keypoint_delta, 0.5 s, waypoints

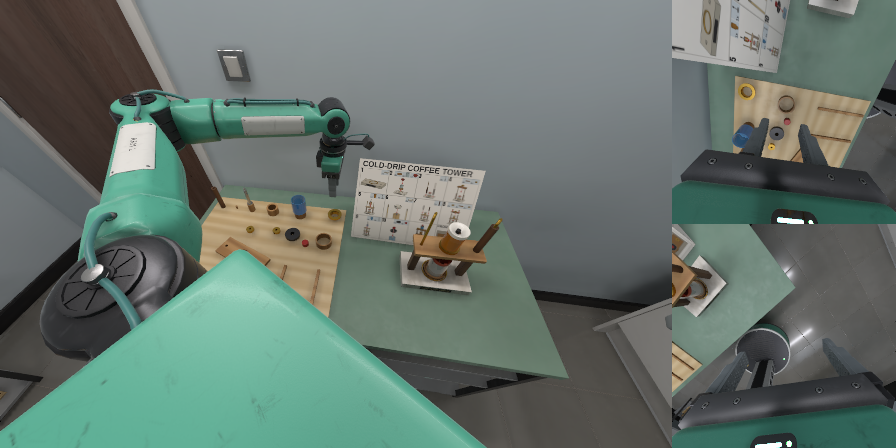R 512 324 68, 0 100 0, 78 0 -62, 110. L -6 455 541, 1 100 -1, -14 -1 -99, 44. Base. Head 38 49. Camera 1473, 0 76 65, 100 0 0

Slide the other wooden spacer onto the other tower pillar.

R500500500 L325544563500501502500500502 B500500500
